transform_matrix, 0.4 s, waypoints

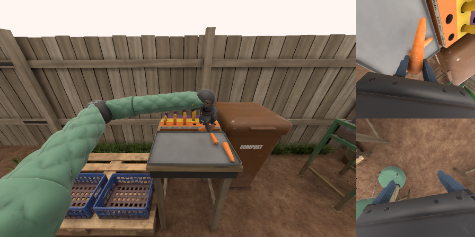R 425 -606 293, 0 0 -100, 0 -100 0, 110. L 772 -43 134, 30 -22 -93, 77 -51 37, 34. Base. Head 12 27. Camera 148 16 503, 87 19 -46, 21 -98 0
right matrix: 1.000 -0.001 -0.002 0.425 -0.001 -1.000 0.002 -0.606 -0.002 -0.002 -1.000 0.293; gripper: 0.110
left matrix: 0.557 0.774 0.302 0.772 0.831 -0.511 -0.220 -0.043 -0.016 0.373 -0.928 0.134; gripper: 0.034
base: 0.000 0.000 0.000
head: 0.213 0.473

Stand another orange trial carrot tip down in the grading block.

right matrix: 1.000 0.000 -0.002 0.426 0.000 -1.000 0.002 -0.606 -0.002 -0.002 -1.000 0.294
left matrix: 0.257 0.931 0.259 0.863 0.894 -0.127 -0.431 -0.062 -0.368 0.342 -0.864 0.178; gripper: 0.030
